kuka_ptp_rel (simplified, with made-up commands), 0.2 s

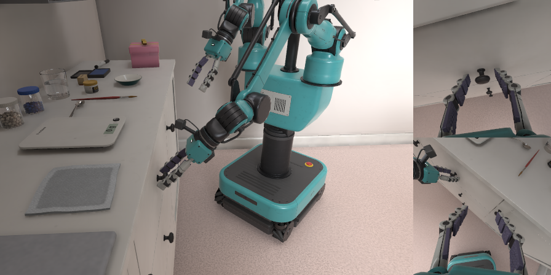R joints -24 16 137 -26 61 45, 572 -42 280, 60 -15 -79, -24 -97 0, 69. L joints 3 71 132 38 61 122, 839 80 94, 51 -51 -69, -71 -71 0, 60. Torso joints 23. Camera 1230 602 561, -65 -60 -47, -67 74 -1

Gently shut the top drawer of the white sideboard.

L: PTP_REL {A1 -0.01, A2 -0.16, A3 0.18, A4 -0.01, A5 -0.01, A6 0.01}
L: GRIP(59.6)
